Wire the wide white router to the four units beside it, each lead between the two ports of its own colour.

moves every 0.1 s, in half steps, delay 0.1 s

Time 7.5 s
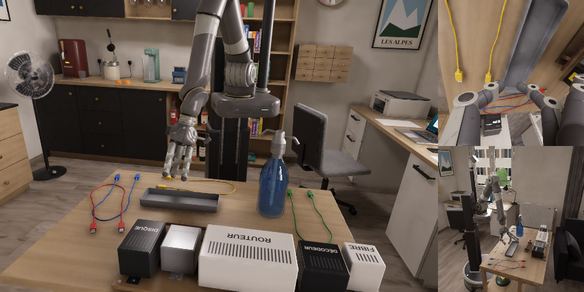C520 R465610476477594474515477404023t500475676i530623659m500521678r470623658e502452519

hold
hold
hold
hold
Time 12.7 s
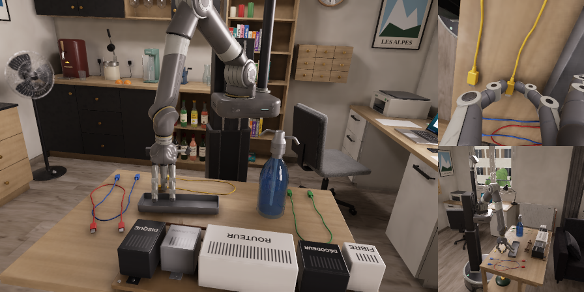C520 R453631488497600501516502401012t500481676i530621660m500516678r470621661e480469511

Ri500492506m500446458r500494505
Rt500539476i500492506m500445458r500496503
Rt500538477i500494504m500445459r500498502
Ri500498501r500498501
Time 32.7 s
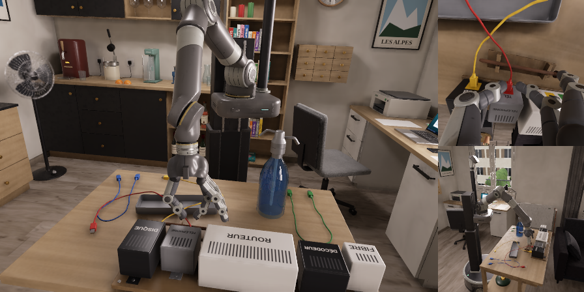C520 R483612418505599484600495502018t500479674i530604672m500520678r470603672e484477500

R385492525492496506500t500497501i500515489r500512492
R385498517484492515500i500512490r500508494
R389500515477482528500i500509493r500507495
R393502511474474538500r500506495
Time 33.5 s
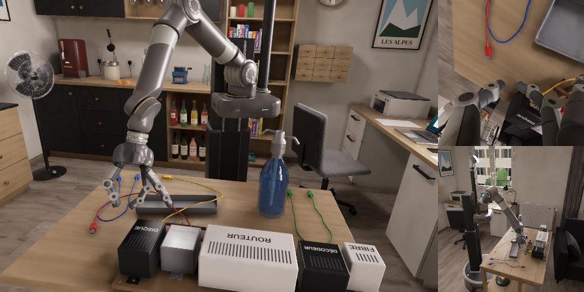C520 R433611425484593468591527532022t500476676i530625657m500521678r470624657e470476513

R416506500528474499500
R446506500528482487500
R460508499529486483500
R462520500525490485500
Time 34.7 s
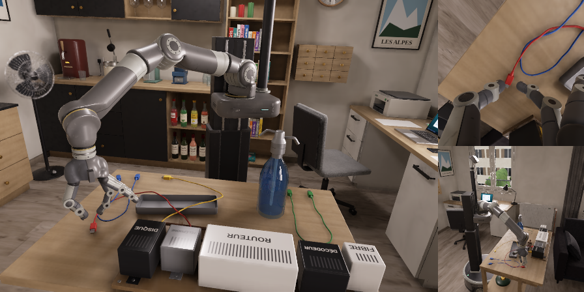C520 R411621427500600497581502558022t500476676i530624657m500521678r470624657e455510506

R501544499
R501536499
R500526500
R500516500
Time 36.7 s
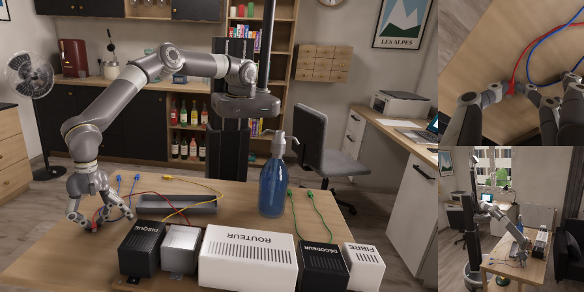C520 R410631426500600497582502557010t500483674i530604672m500516677r470604672e455517505

R503458500
R507432501496500504500i500499500r500496502
R510418501490502508500r500497501
R511410502484506512500
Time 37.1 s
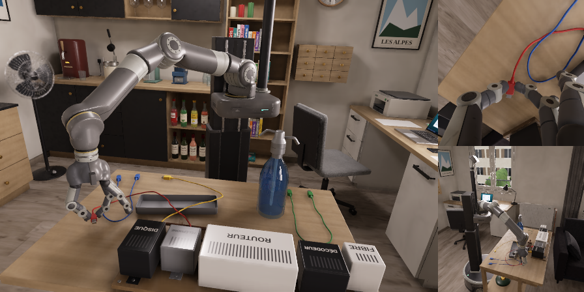C520 R411620426498600494582505557010t500483674i530599675m500516677r470597676e456509507

R513410504477508517500i500497501
R517406505471510520500e521382563
R520396505467512519500
R529388504468512514500i500498501
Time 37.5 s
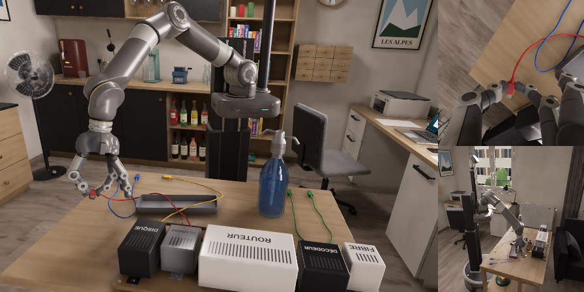C520 R414600427483596476584527548010t500483674i530596676m500516677r470595676e459484518

R544390502472512507500
R565400500480510501500
R585418502490510493500
R602438501494512489500
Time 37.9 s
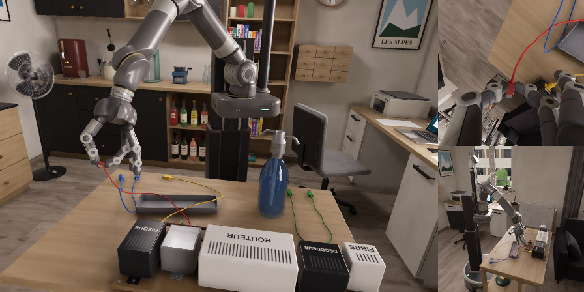C520 R425576427476589460586539534010t500483674i530595676m500516677r470595676e471462529

R613460500495512487500
R620476499497510486500
R622490500497510486500
R623502501498510487500
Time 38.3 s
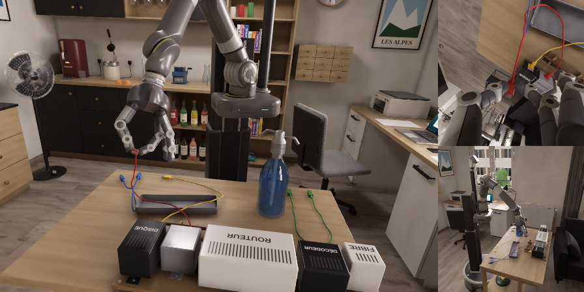C520 R451568427480589459592532525010t500483674i530595676m500516677r470595676e485451533

R623510501498510487500
R622516500498510487500
R620522501501510484500
R617530499505510483500
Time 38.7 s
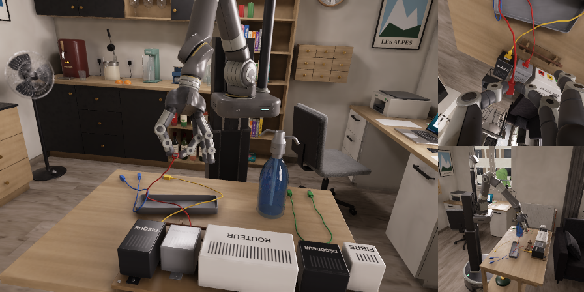C520 R478571427485590458596523516010t500483674i530595676m500516677r470595676e498446532

R613542495515510481500
R604556489527510479500
R588576483536510478500
R564594480537508480500
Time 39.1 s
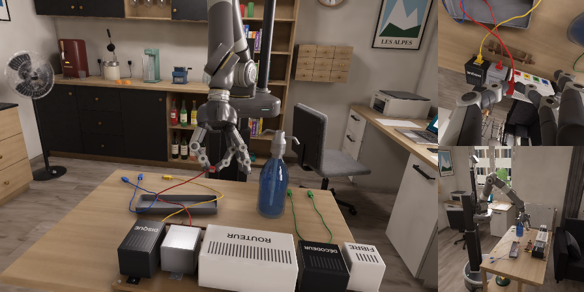C520 R502581426496596472599507510010t500483674i530595676m500516677r470595676e502449523

R533608479533506484500
R510612480525504490500
R499604480
R498588482500502500500
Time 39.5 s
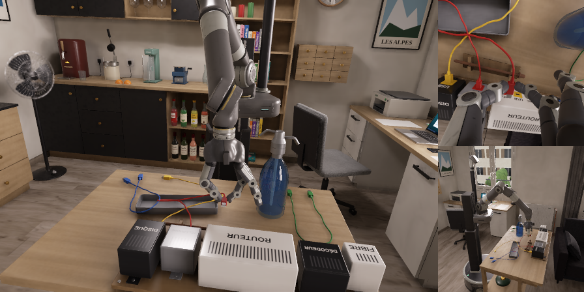C520 R509605422505600495600495506010t500483674i530595676m500516677r470595676e496468501

R496570480
R495552476
R496530472
R496512475
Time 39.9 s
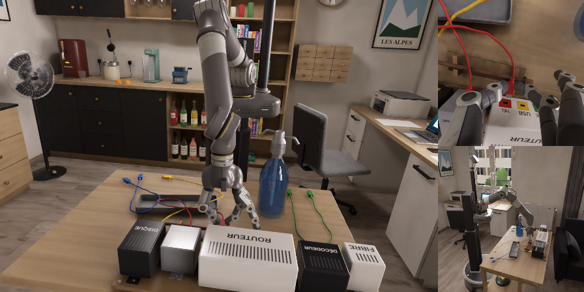C520 R508620417505600495600496505010t500483674i530595676m500516677r470595676e495481492

hold
R499500499
hold
hold
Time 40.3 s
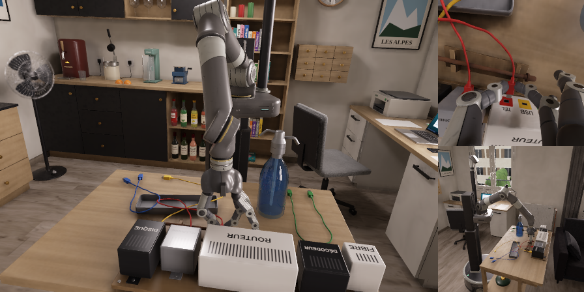C520 R508621415504600494600496505010t500483674i530595676m500516677r470595676e495483490

R498500490
R496504480
R498512479
R498516482
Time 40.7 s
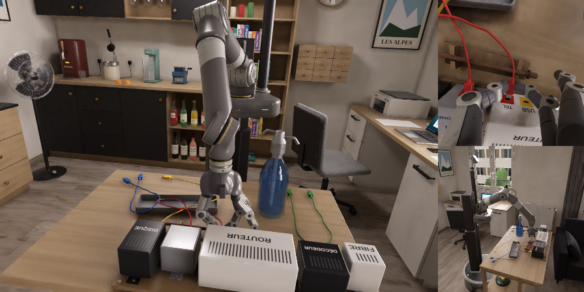C520 R507621412504600494600496505010t500483674i530595676m500516677r470595676e495485489

R499510489
R500502492
R500500494
R500500494
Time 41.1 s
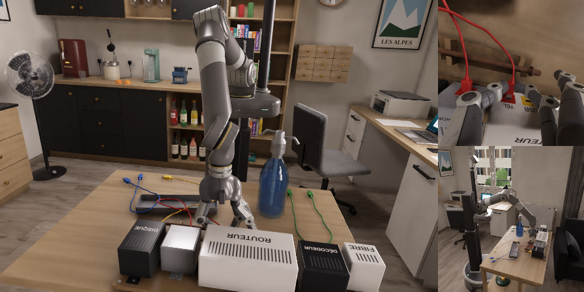C520 R507623410504600494600496505010t500483674i530595676m500516677r470595676e495488487

R500500494
R498500493
hold
R500500494
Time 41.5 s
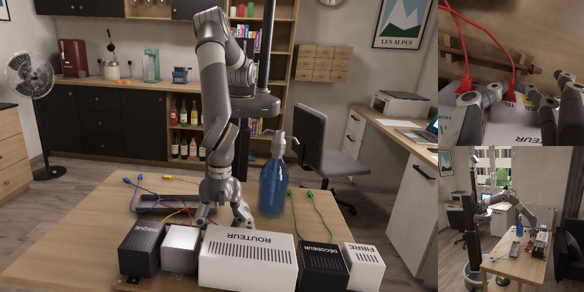C520 R507623408504600494600496505010t500483674i530595676m500516677r470595676e495489487

hold
hold
hold
R498498493494500500500
R498500487489500501500
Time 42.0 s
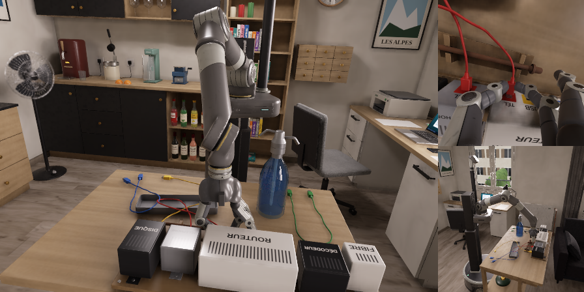C520 R507623408504600494600496505010t500483674i530595676m500516677r470595676e495490486

R499500486487500502500
R499500483487500502500
R499500477
R499498475
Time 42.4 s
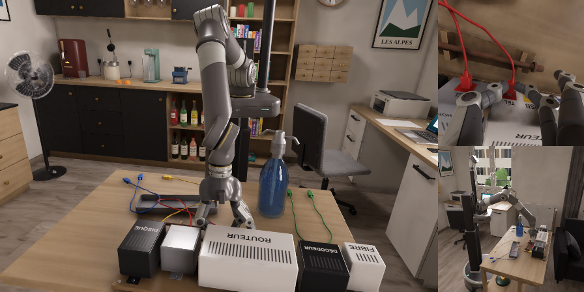C520 R507624407504599487600497505010t500483674i530595676m500516676r470595676e495488487

R500502473
R499502472
R498502466
R497500462
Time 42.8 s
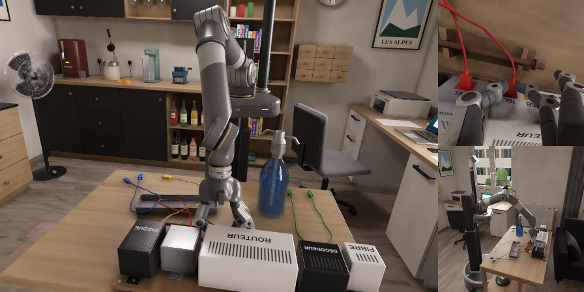C520 R507623406504599487600497505009t500484674i530595676m500516676r470595676e495489487

R497500462
R500502462
hold
R498500463
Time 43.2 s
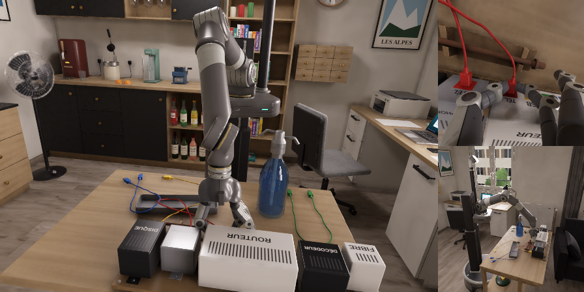C520 R507623405504599487600497506010t500484674i530595676m500517676r470595676e495490486

hold
hold
R500502467
R500502479
R503502494
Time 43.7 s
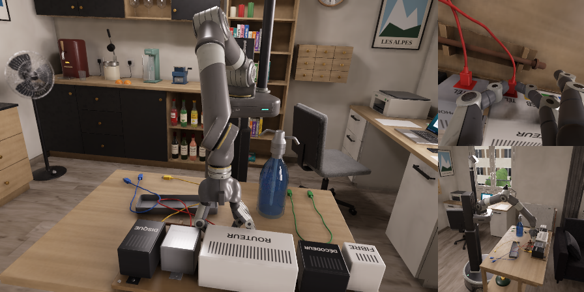C520 R507623405504599487600497506010t500484674i530595676m500517676r470595676e495489486

R503502500
R504502501t500528485m500455473
Rt500510496m500483493
R503502497t500499500m500500501
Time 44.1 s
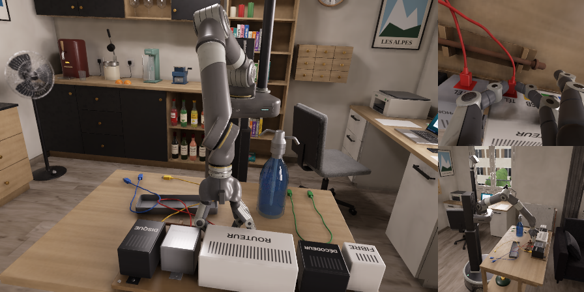C520 R507623406504599485600497506010t500483674i530595676m500516677r470595676e495487487

R501502496t500498500m500502500
Rt500498500m500503500
R504498496t500497500m500503500
R506490497t500498500i500509496m500501500r500507497
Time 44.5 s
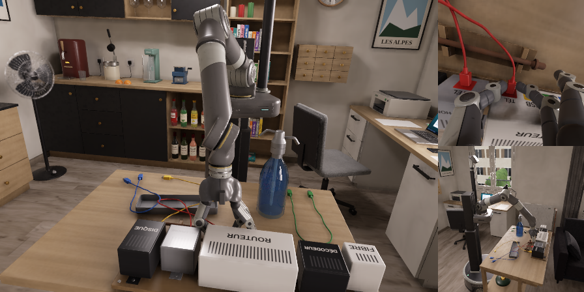C520 R507623406504599485600497506016t500480674i530595676m500520677r470595676e495488487

R506476505r500509496
R505464518r500510495
R503454541i500505497r500508495
R497452560497502500500t500499501i500512492m500501500r500513492
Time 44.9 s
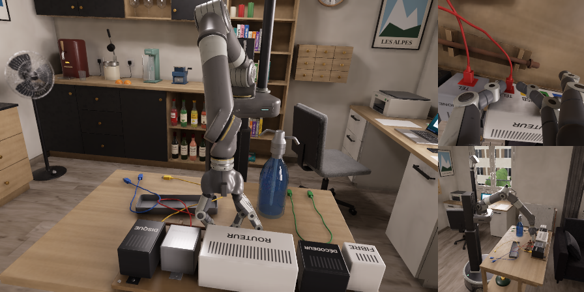C520 R508618408503599485600497506019t500478674i530603673m500521677r470604672e496483490

R464464573493508502500t500498501i500513491r500514491
R429478576486518503500i500514490r500513491
R420492568478526504500i500511492m500501501r500508493
R429500557473532503500t500499501i500507494r500505495
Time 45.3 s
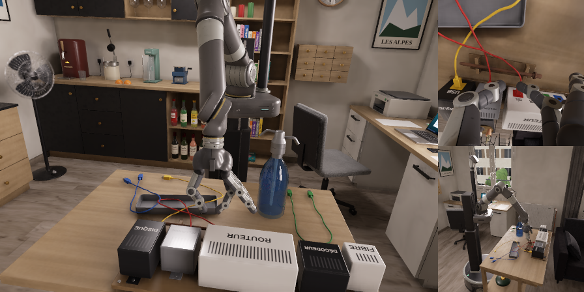C520 R498611423499597476600500496021t500477675i530619662m500521677r470620661e495469501

R438502557472538501500i500503497r500504496
R437500572479544497500i500504496r500505496
R435498592487548494500
R437498605492552490500r500505496
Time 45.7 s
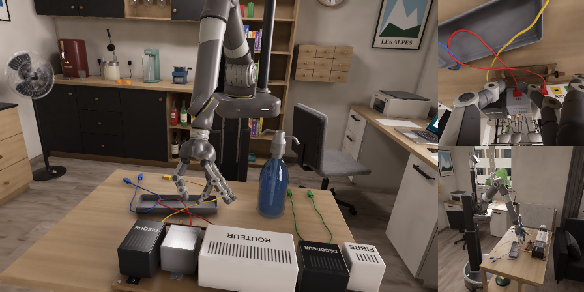C520 R483611438491591461594495466023t500476676i530621660m500522678r470622660e502460507

R447500609499552489500r500502498
R456500614502552489500
R459500617501554490500
R462500617502554489500r500503498
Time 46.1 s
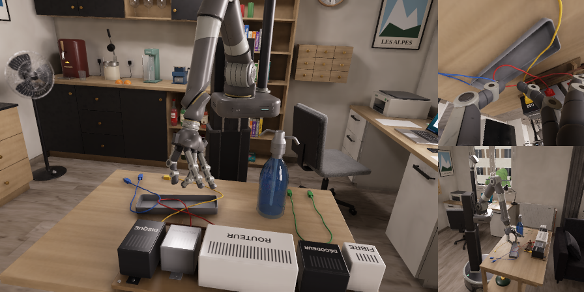C520 R472610463483592464572487432023t500476676i530621660m500522678r470623659e502454514

R463502615506554487500
R461504611519554482500r500501498
R462506604530552476500r500501499
R463508591533544473500
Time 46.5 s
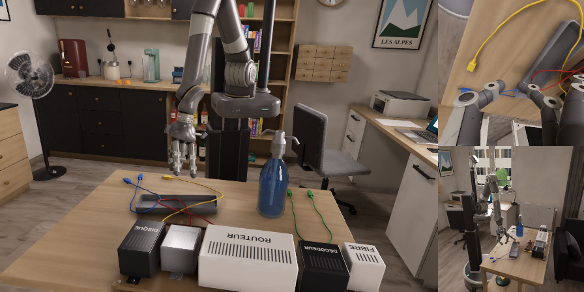C520 R463611489482596480536487408023t500476676i530621660m500522678r470624657e498451523

R467512578530534473500
R472524561522520482500
R478536542511508491500
R490538523
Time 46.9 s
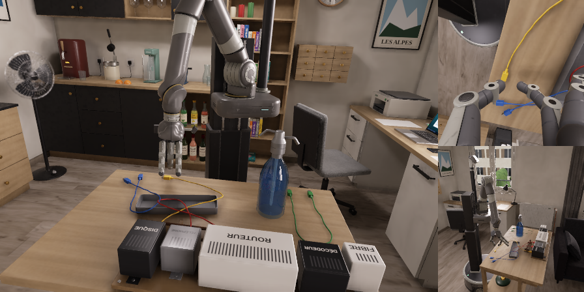C520 R457615505496600500514501401023t500476676i530621660m500522678r470625656e485453530

R495532509501500499500
R499518501
R500506500
hold
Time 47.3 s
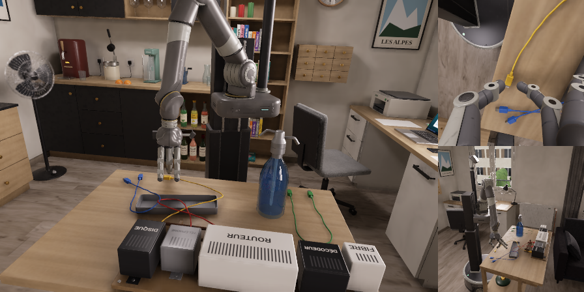C520 R456621507497600501514502401023t500476676i530621660m500522678r470625656e479458527

hold
R499518501
R499538501
R499542501
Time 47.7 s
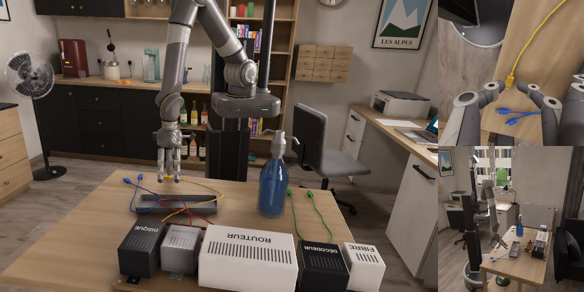C520 R456624507497600501514502401023t500476676i530621660m500522678r470625656e478459526

R500536500
R500526500
R500516500
hold
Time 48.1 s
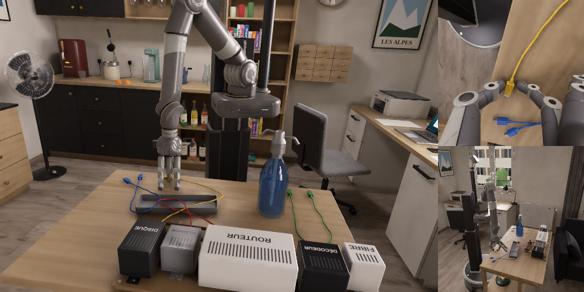C520 R456631507497600501514502401023t500476676i530621660m500522678r470625656e474465521

Rt500505500i500503497m500496500
hold
Rt500506500m500495500
Rt500506499m500496500
Rt500503499m500501500
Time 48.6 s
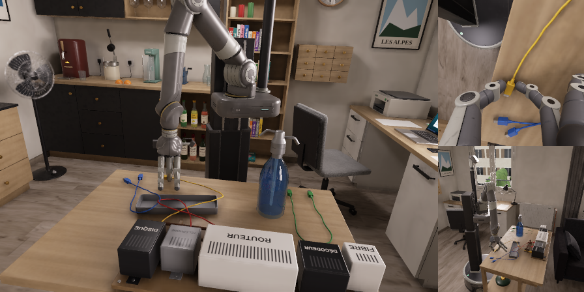C520 R455631508497600502514502401017t500478676i530621661m500519678r470625656e474465521

Rt500516493i500502498m500478490r500496503
Rt500530484i500499501m500457474r500493506
Rt500540476i500495504m500445459r500493506
Ri500493505r500492506
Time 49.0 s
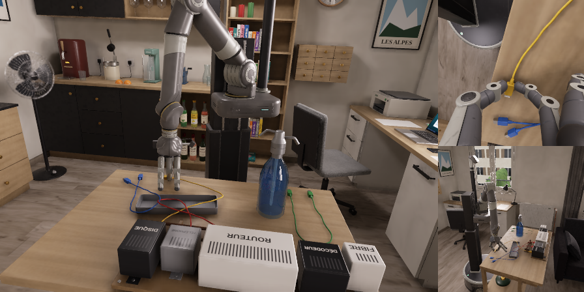C520 R455631508497600502514502401011t500481675i530619662m500516677r470621659e474465520

Rt500537478i500493505r500492506
Ri500492505r500492505
Ri500492505r500492505
Ri500492505r500492505
